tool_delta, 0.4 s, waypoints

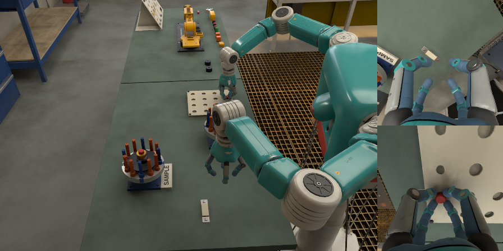R 170 865 1324, 1 100 0, -74 1 68, 22, tips 0 -17 123, 16 0 124, 0 18 123, -15 0 124. L 92 705 663, 0 100 0, 100 0 -3, 45, tips 0 29 123, 29 0 123, 0 -29 123, -29 0 123. Base. Camera 890, -1 62 78, 100 2 0

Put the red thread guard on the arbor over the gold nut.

R500500491500500500479t500510496i488500494m500487494r513500493 L500500500500500500501t500500500i500500500m500500500r500500500 B500500500
